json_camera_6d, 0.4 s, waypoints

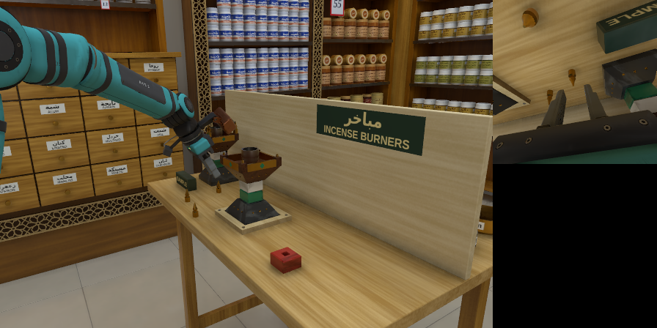R -102 24 1124, 44 79 43, -43 -23 87, 33. Camera 395, -3 -96 -27
{"arm": {"position": [-0.102, 0.024, 1.124], "rotation": [-0.789, 0.567, -0.236, -0.428, -0.232, 0.874], "gripper": 0.033}}

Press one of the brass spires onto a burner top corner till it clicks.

{"arm": {"position": [-0.101, 0.028, 1.127], "rotation": [-0.781, 0.575, -0.243, -0.439, -0.230, 0.868], "gripper": 0.033}}
